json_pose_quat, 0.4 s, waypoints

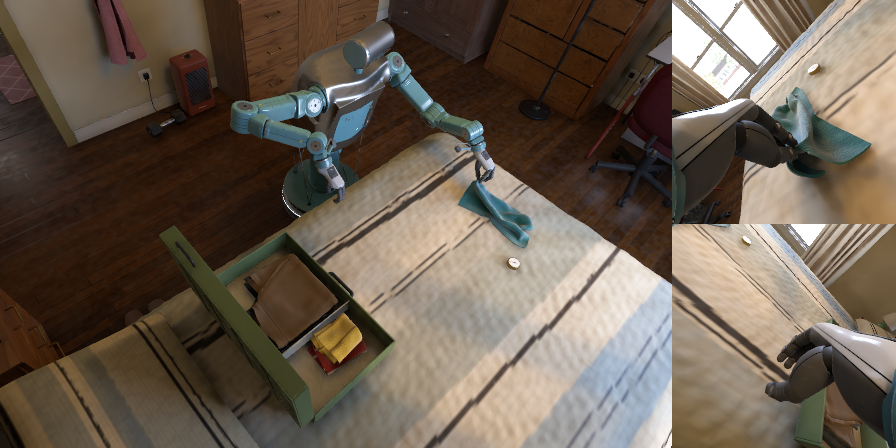R 467 -376 192, -7 0 -100, 100 0 -7, 36, tips 15 21 124, 21 72 125, 4 72 125. L 745 248 114, 13 1 -99, -99 -4 -13, 0, tips 15 -38 125, 24 -50 126, 5 -52 125. Base. Camera 1237 -1149 1409, -42 45 -79, 65 75 7
{"right": {"position": [0.467, -0.376, 0.192], "rotation": [0.024, -0.707, -0.707, 0.025], "gripper": 0.036, "thumb": [0.015, 0.021, 0.124], "index": [0.021, 0.072, 0.125], "middle": [0.004, 0.072, 0.125]}, "left": {"position": [0.745, 0.248, 0.114], "rotation": [0.050, -0.720, 0.691, -0.045], "gripper": 0.000, "thumb": [0.015, -0.038, 0.125], "index": [0.024, -0.050, 0.126], "middle": [0.005, -0.052, 0.125]}, "base": [0.000, 0.000, 0.000]}

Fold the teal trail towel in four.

{"right": {"index": [0.021, 0.073, 0.125], "middle": [0.004, 0.073, 0.125]}, "left": {"position": [0.746, 0.245, 0.113], "rotation": [0.050, -0.717, 0.694, -0.045], "thumb": [0.018, -0.060, 0.117], "index": [0.019, -0.035, 0.119], "middle": [0.005, -0.048, 0.122]}, "base": [0.000, -0.001, 0.007]}
